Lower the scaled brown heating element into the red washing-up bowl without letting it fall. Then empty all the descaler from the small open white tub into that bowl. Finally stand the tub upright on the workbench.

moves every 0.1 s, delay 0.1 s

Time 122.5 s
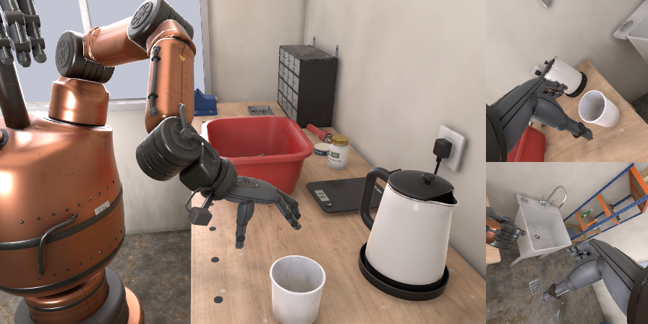C526 R440516352500600500562500421080t513490603i518589604m503590605r489590602e349463392 L508592373520598507406521474081t513510603i518412605m504411605r490410602e460520433

hold
hold
hold
hold
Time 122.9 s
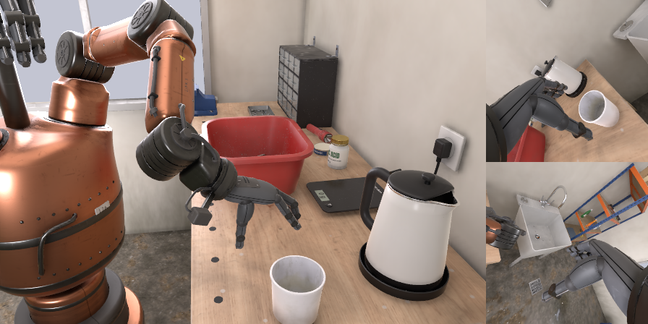C526 R440516352500600500562500421080t513490603i518589604m503590605r489590602e349463392 L508592373520598507406521474081t513510603i518412605m504411605r490410602e460520433

hold
hold
hold
hold
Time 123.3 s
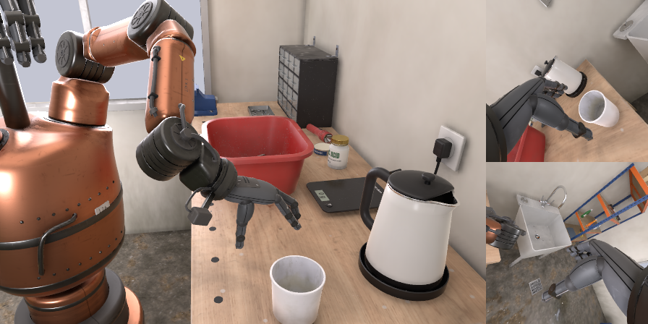C526 R440516352500600500562500421080t513490603i518589604m503590605r489590602e349463392 L508592373520598507406521474081t513510603i518412605m504411605r490410602e460520433

hold
hold
hold
hold
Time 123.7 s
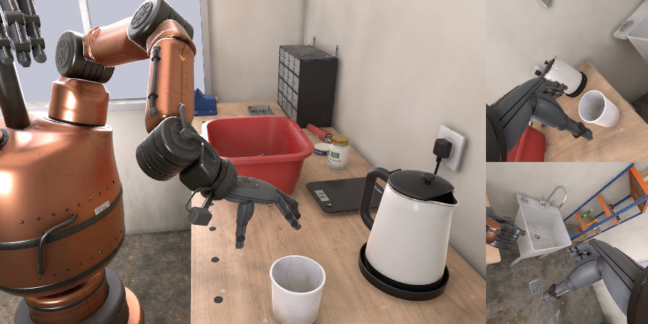C526 R440516352500600500562500421080t513490603i518589604m503590605r489590602e349463392 L508592373520598507406521474081t513510603i518412605m504411605r490410602e460520433

hold
hold
hold
hold
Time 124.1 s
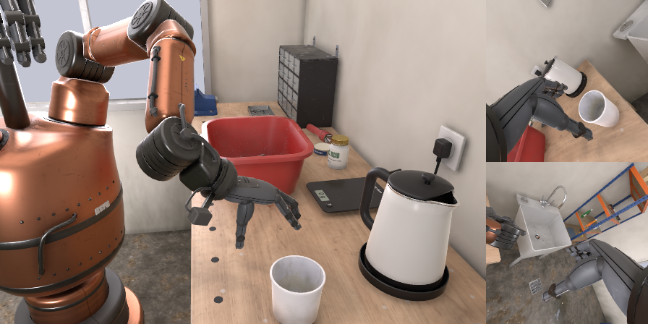C526 R440516352500600500562500421080t513490603i518589604m503590605r489590602e349463392 L508592373520598507406521474081t513510603i518412605m504411605r490410602e460520433

done
